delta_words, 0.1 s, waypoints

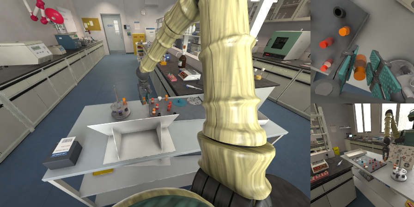R -83 456 664, -2 100 7, -93 1 -38, 28. Base. Head -37 36. Camera 608, 0 59 81, 100 0 0

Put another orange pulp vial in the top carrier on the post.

R left 74 up 7 near 14 ccw 2 close 16 B501500500 E504500
